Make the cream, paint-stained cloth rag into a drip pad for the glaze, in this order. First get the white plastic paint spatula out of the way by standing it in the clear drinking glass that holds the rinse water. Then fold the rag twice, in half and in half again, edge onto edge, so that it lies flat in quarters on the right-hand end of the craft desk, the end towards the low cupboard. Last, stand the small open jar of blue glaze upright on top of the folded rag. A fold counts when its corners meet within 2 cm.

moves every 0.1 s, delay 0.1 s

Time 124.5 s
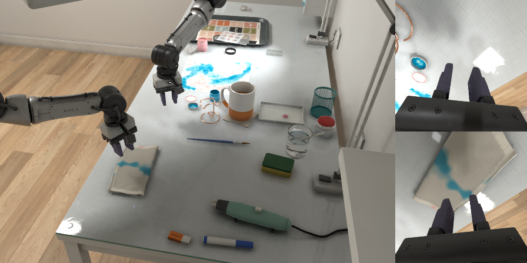C537 R446705489509600497431504427031e368641457 L478703559503600500406503465030e512625621

R511501525495477506500e533499504 L543500543500484502500
R511503526495477506500e535499506 L543500543500484501500
R512503526495477506500 L544499542500485500500
R512504526496478506500 L544499541500485500500
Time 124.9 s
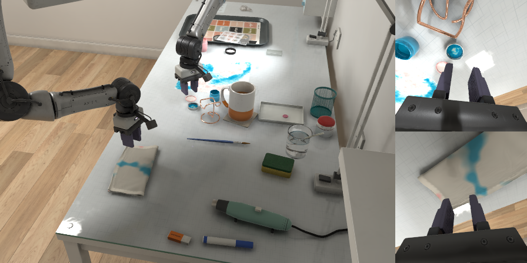C537 R451705500503600491460493409031e381641459 L496703578500600500417500444030e523604630

R510511523496480506500 L544504535500487500500
R508518519496483505500 L543510527500490500500
R504521511498490502500 L534513514500494500500
R502519504500496501500 L523513504
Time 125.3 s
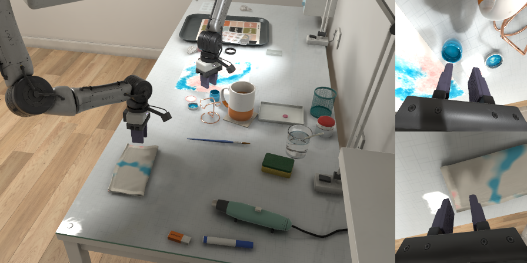C537 R455711510498599485488485402031e394641466 L514706592500600500428500430030e531590631

R499512500 L511509498
hold
hold
hold
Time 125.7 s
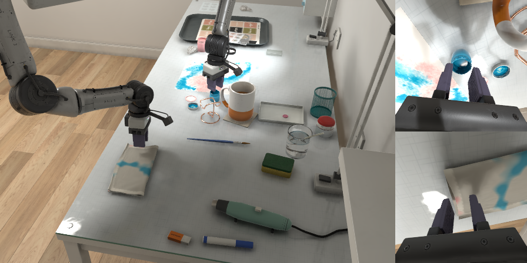C537 R455715510498599486489486402031e395642469 L519708592500600500429500430030e531591630

R500500499
hold
R500504500500501499514
R499510500499502499500
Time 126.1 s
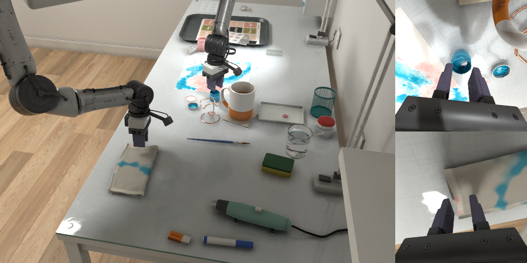C537 R455715510498599486489486402031e395642469 L519708592500600500429500430030e531591630

R498514500499502500500
R499515501500501500500
R500511501e503500504
R500505500
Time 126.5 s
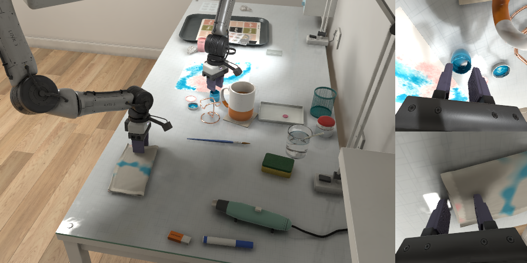C537 R454721510498599485487485402045e394644472 L519708592500600500429500430030e531591630

hold
hold
hold
hold
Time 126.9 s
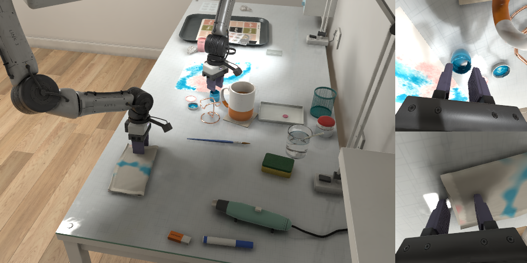C537 R454721510498599485487485402045e395643472 L519709592500600500429500430030e531591630

hold
R500501500500500500462
hold
hold
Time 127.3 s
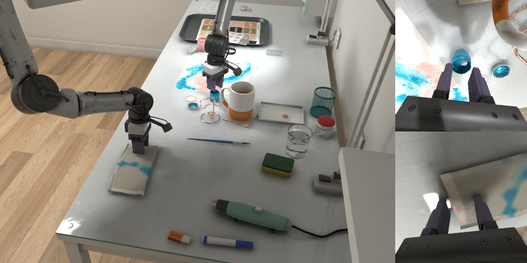C537 R454722510498599485487485402045e395643472 L519709592500600500429500430030e531591630

hold
hold
hold
hold
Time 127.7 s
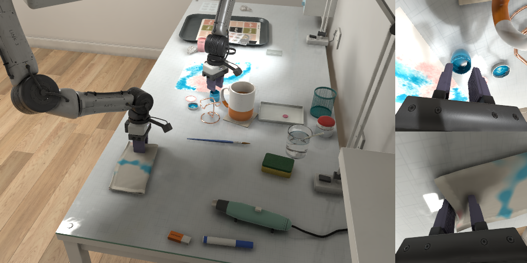C537 R454722510498599485487485402022e395643472 L519709592500600500429500430030e531591630

hold
hold
hold
hold
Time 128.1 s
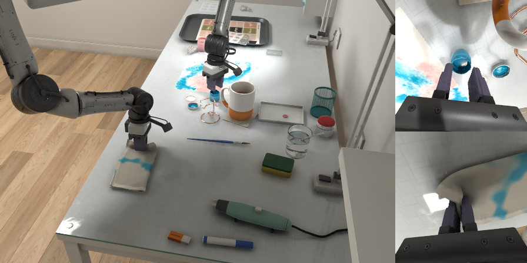C537 R454721510498599485487485402008e395643472 L519709592500600500429500430030e531591630

hold
R499490497503500500500
R499478493507500499500
R498470484510499499500
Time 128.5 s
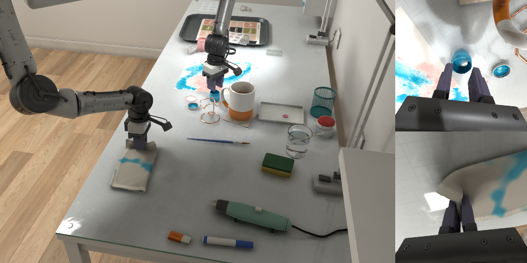C537 R454718510499599488487488402008e395643471 L519708592500600500429500430030e531591630

R497468477512498499500
R496471470512498499500
R495477465511499498500e480482465
R495486461511499498500
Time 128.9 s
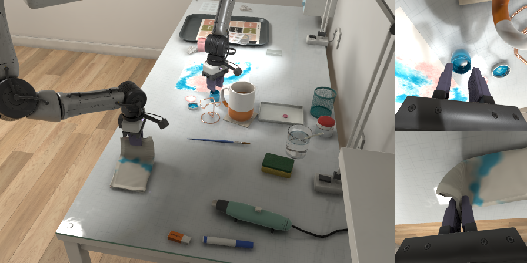C537 R453706499500600505489505401007e387638457 L519708592500600500429500430030e531591630

R495493458512498499500
R495502459512498499500
R495510461512499499500
R495520466513499499500
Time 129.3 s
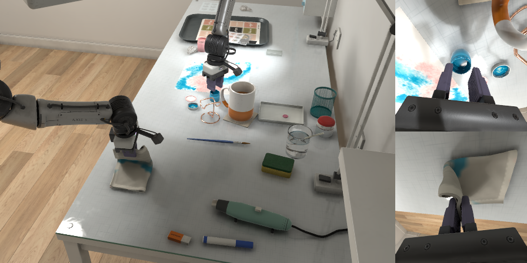C537 R451704481502598522492522403007e379631446 L519708591500600500429500430030e531591630

R496527472513498498500
R497528483511498498500
R499523492508499499500
R500513497
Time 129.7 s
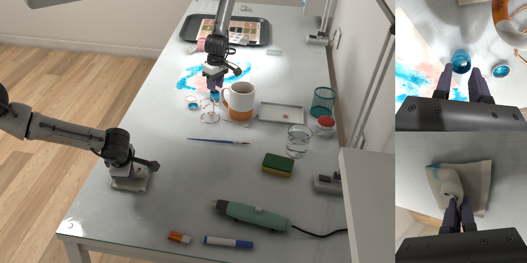C537 R450715471502592539494539408007e377631446 L519709592500600500429500430030e531591630

hold
R499500500500500500500
hold
hold
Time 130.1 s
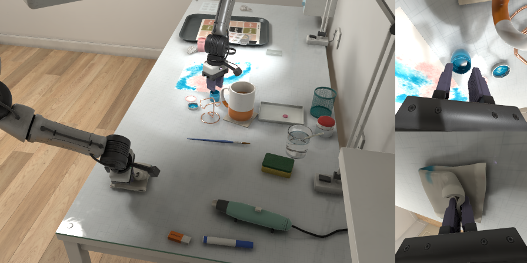C537 R450717471503591540494541409007e379633447 L519709592500600500429500430030e531591630

R500500500500500500533 L500500500500500500535
hold
hold
hold
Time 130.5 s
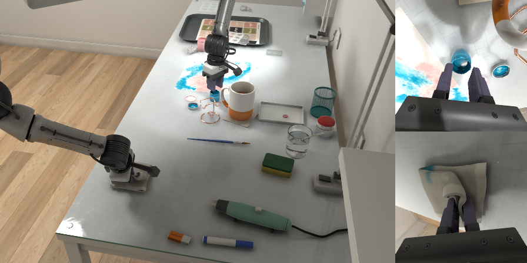C537 R450717471503591540494540409016e379633447 L519709592500600500429500430035e531591630

hold
hold
hold
hold
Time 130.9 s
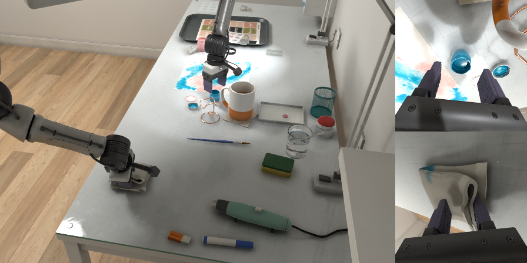C537 R450717471503591541494541409040e379633447 L519709592500600500429500430065e531591630

R500499499 L500501500
R499494493 L500503500
R496486485 L500505500
R489479477498500500500 L500508500
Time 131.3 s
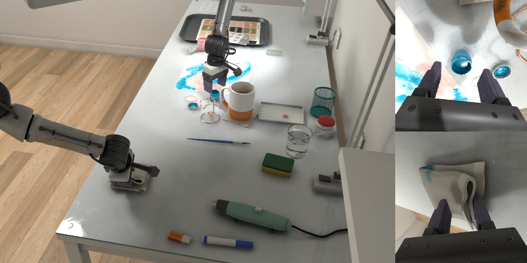C537 R449715469503591541494541409040e378632447 L519709592500600500429500430065e531591630

R483476471495501501500 L500510500
R478475469493502501500 L500511500
R476475469492502501500e472478479 L500512499
R474475469492502501500 L501513500
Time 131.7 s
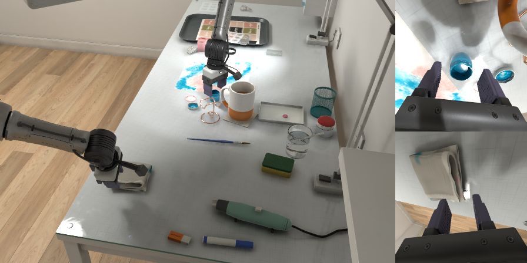C537 R442705457503594533492533406040e369626439 L519714592500600500429500430065e529595630

R474476468492502501500 L500512500
R475477470493502501500 L500510500501499500500
R477478472493502501500 L501508500
R482483478494501501500 L501507500
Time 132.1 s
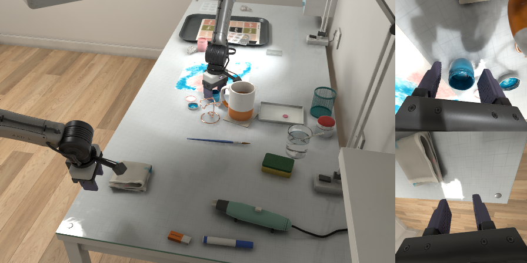C537 R431694443502598522489522403040e357617431 L519719592500600500429500429065e527600629

R487488485496501501500 L501505500
R494494493
hold
L500500500
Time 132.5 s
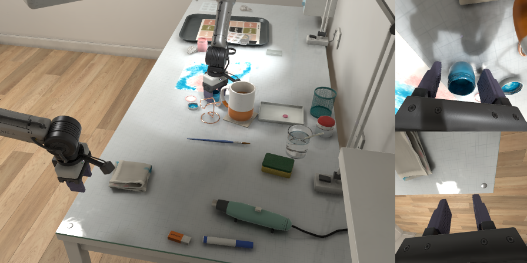C537 R427690437502599517488517402040e351612429 L519720591500600501429500429065e526602629

hold
L500500500500500500472
L500500500
hold
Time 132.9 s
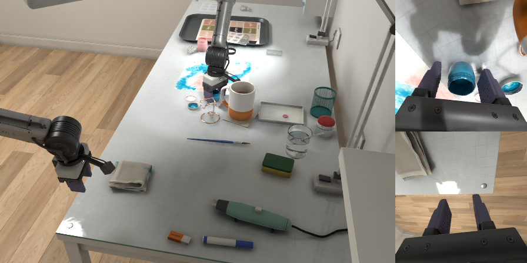C537 R427690437502599517488517402040e351612429 L519720592500600501429500429065e526602629

hold
hold
hold
hold
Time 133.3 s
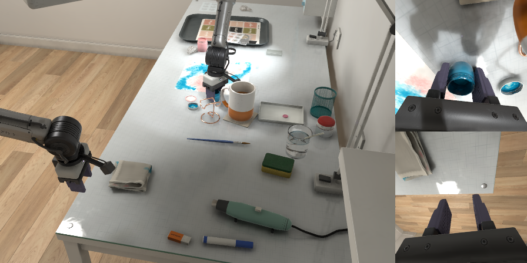C537 R427690438502599517488517402040e351612429 L519720592500600501429500429041e526602629

hold
L500498500500500500496
L500490500
L499479500
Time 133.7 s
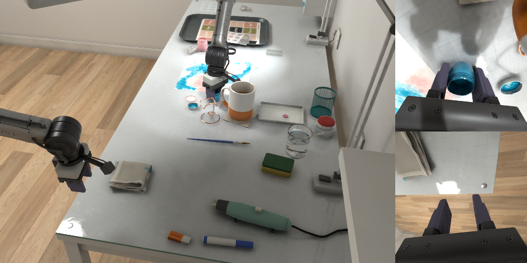C537 R427690437502599517488517402040e351612429 L519720591500600500429500429041e526602629

L495468501499501500500
L486462501499502500500e515467501
L473470493500504500500e508482500
L462483483500507500500
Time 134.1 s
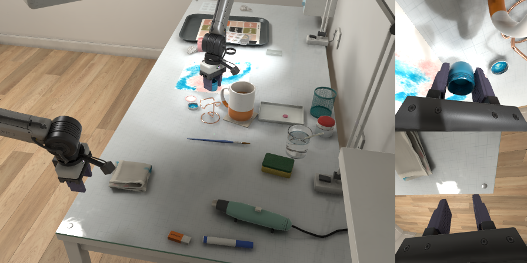C537 R427690438502599517488517402040e351612429 L515706591500600500428500431041e531591630

L456493472500510500500
L458499466500512500500
R500500500 L461501463500513500500
L461501462500513501500
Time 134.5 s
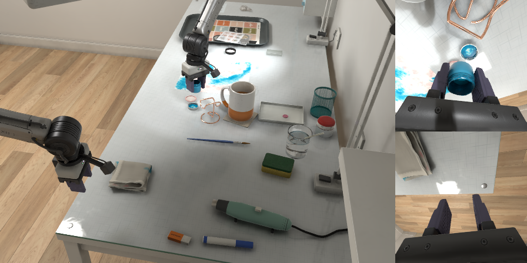C537 R427690438502599517488517402040e351612429 L498703579501600500418500443041e527598631

L463501461500512500500
L466500458500510500500
L470500456500508500500
L474500453500506500500
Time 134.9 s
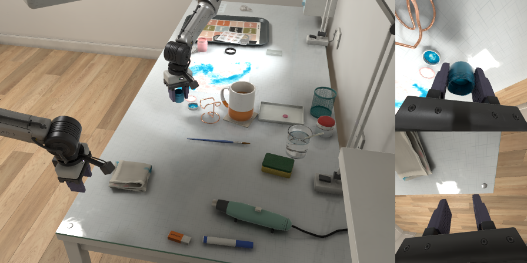C537 R427690438502599517488517402040e351612429 L483703561500600500410500457041e518616626

L477500452500504500500
L479499450e483536464
L480498450500501500500
L481498450499502500500
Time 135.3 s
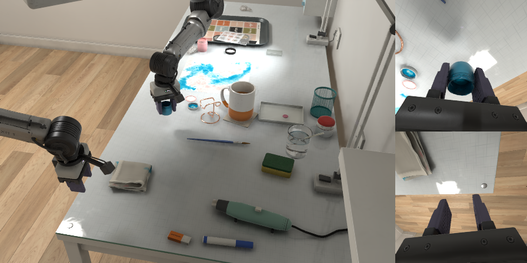C537 R427690438502599517488517402040e351612429 L473703540500600500408500462041e509632613

L480499451
L481499450500501500500
L481499449500502500500
L480499449
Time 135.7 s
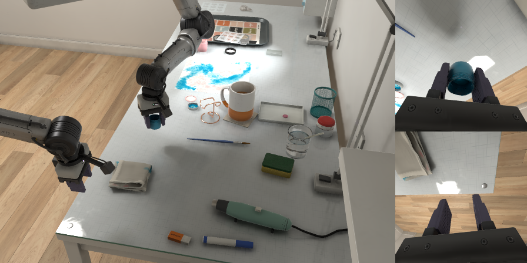C537 R427690438502599517488517402040e351612429 L465703518500600500407500464041e501644594

L480499450500502500500
L481498451
L481499450500501500500
L482502451499502500500
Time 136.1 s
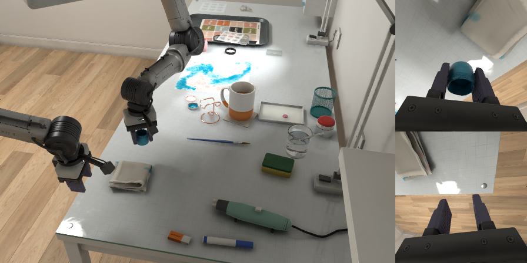C537 R427690438502599517488517402040e351612429 L457702497500600500406501466041e492651574

L485509455e484500456
L489515462
L493517473
L496515483500500501500
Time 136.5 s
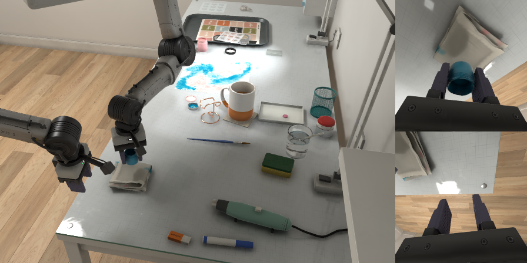C537 R427690437502599517488517402040e351612429 L452707478501600500405500468041e484651555

L499509492
hold
hold
hold
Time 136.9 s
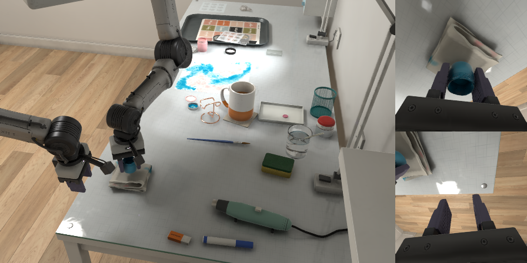C537 R427690438502599517488517402040e351612429 L451710475500600500405500468041e482651550

L501505500
L501511500
L501513500
L501512499
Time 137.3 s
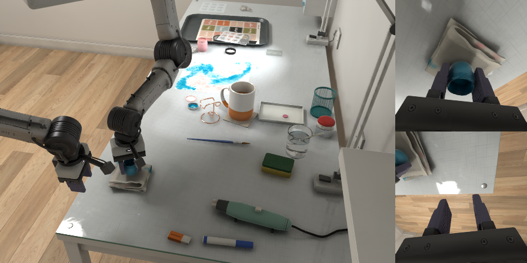C537 R427690438502599517488517402040e351612429 L452713475500600500405500468041e481651550

L501507499
hold
L500500500
hold
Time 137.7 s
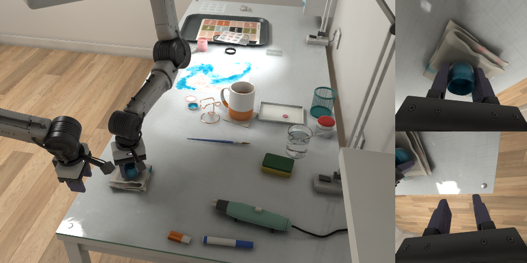C537 R427690438502599517488517402040e351612429 L452715475500600500405500468041e481651549

L500500501500500499525
hold
L500500500
hold
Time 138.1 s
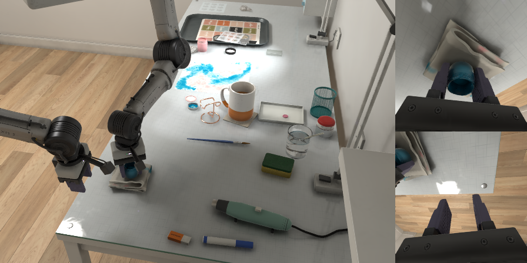C537 R427690438502599517488517402040e351612429 L452716475501600500405501468043e481651549

hold
hold
L500498500
L500490500
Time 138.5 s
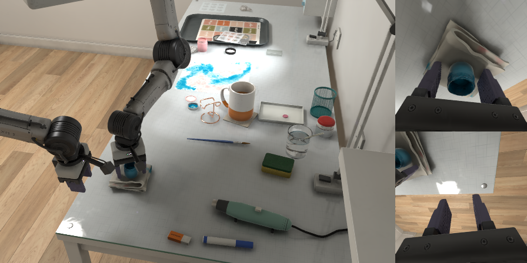C537 R427690438502599517488517402040e351612429 L452715475501600500405501468066e481651549

L500479500
L502467502501500500500
L505459505
L511458511
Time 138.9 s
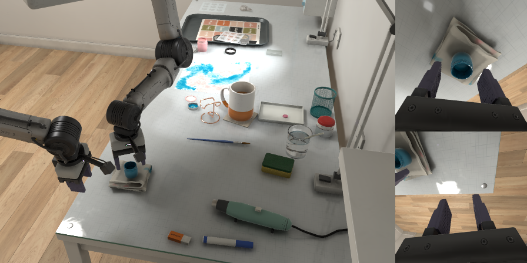C537 R427690438502599517488517402040e351612429 L452705476501600500405501468066e482651550

L516459516e521497513
L519462518e523496514
L519465518
L516473515
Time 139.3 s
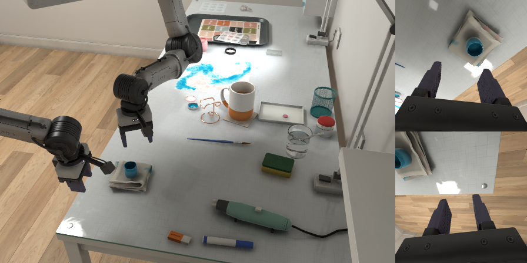C537 R427690438502599517488517402040e351612429 L459687482501600500405501468066e490650556

L511481511
L506491505
hold
L500500500
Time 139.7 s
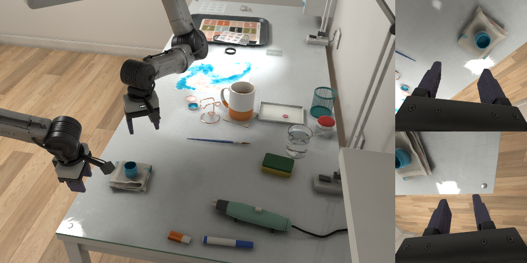C537 R427690438502599517488517402040e351612429 L463681486501600500405501468066e495649559

hold
hold
hold
hold
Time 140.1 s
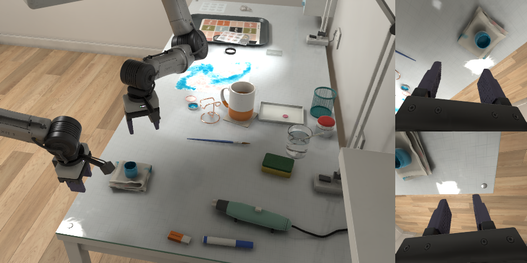C537 R427690438502599517488517402040e351612429 L463681486501600501405501468066e495649559

hold
hold
hold
hold
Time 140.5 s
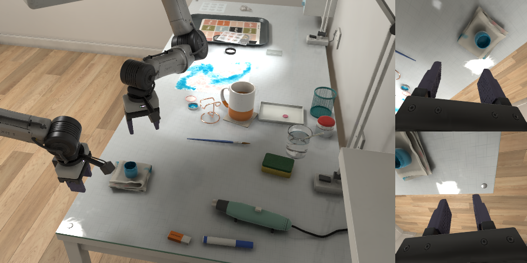C537 R427690438502599517488517402040e351612429 L463681486501600501405501468066e495649559

hold
hold
hold
hold
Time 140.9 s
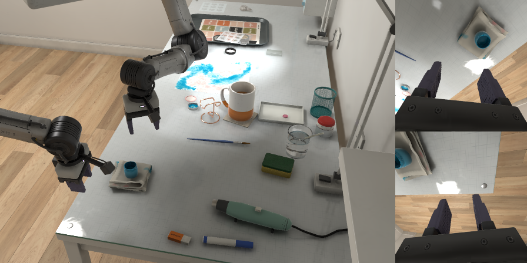C537 R427690438502599517488517402040e351612429 L463681486501600501405501468066e495649559

hold
hold
hold
hold
